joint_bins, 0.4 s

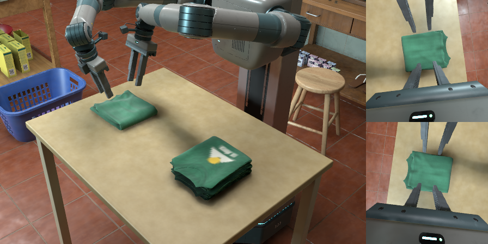R joints 99 23 -99 76 -68 97 -129, 634 -140 116, -30 -1 -96, -3 100 0, 39. L joints 108 -4 -101 105 -92 79 111, 502 -144 115, 29 1 -96, 3 -100 0, 39. Torso joints 590. Base. Camera 1311 1100 936, -53 -63 -57, -77 64 1

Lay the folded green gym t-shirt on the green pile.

126 112 126 122 125 128 138 78 125 147 126 150 118 121 135 78 128 128 128 128
